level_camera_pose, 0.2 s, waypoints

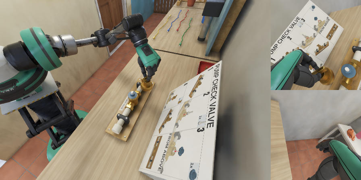R -407 349 -38, 0 100 0, 32 0 -95, 96, tips 15 -12 123, 21 106 124, 4 106 125, -13 107 122, -28 104 102. L 30 379 397, 2 100 0, -57 1 82, 0, tips 15 -37 124, 17 -59 125, 6 -45 63, -10 -42 56, -22 -42 52. Base. Camera 1396, -4 76 65, 100 5 0
R398587240500600500532500405096t500500500i500500500m500500500r500500500l500500500 L508595349502600500443501582000t500500500i500500500m500500500r500500500l500500500 B500500500

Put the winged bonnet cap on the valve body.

L501591346501600500467501594000t502487495i502514495l500500499
